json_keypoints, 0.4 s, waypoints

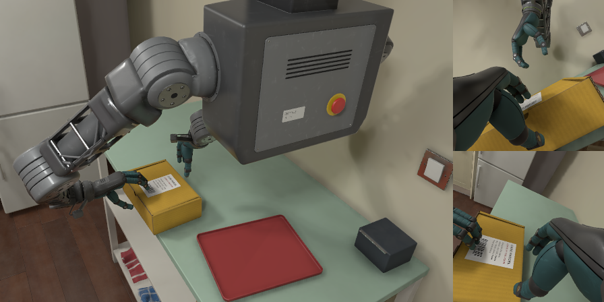R 320 89 178, 4 11 -99, 98 -21 2, 60, tips 15 9 124, 21 84 126, 4 85 125, -13 85 122. L 370 226 71, -8 -71 -70, -5 70 -71, 65, tips 15 -7 125, 21 -87 125, 4 -87 125, -13 -88 122. Base. Camera -599 487 865, 73 -43 -53, -48 -87 5
{"right": {"points": [315.1, 76.1, 296.9, 281.0, 97.3, 177.0, 359.0, 80.7, 178.4], "thumb": [14.7, 9.5, 124.1], "index": [20.9, 83.9, 125.5], "middle": [3.9, 84.5, 125.4], "ring": [-12.6, 85.1, 122.0]}, "left": {"points": [380.2, 312.0, 154.3, 368.4, 256.0, 40.6, 372.5, 196.7, 101.1], "thumb": [14.9, -6.9, 124.6], "index": [20.8, -86.6, 125.1], "middle": [3.8, -86.9, 125.2], "ring": [-13.1, -87.7, 121.6]}, "base": [0.0, 0.0, 0.000]}

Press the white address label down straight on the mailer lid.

{"right": {"points": [315.0, 76.3, 296.5, 280.7, 97.6, 176.6, 359.1, 81.0, 178.0], "thumb": [14.7, 9.6, 124.1], "index": [20.8, 84.2, 125.5], "middle": [3.9, 84.3, 125.3], "ring": [-12.6, 85.3, 122.1]}, "left": {"points": [379.8, 309.6, 132.7, 367.8, 253.5, 19.2, 372.3, 194.4, 79.4], "thumb": [15.0, -7.0, 124.6], "index": [20.8, -86.8, 125.1], "ring": [-13.0, -87.9, 121.6]}, "base": [0.1, -0.1, 0.000]}
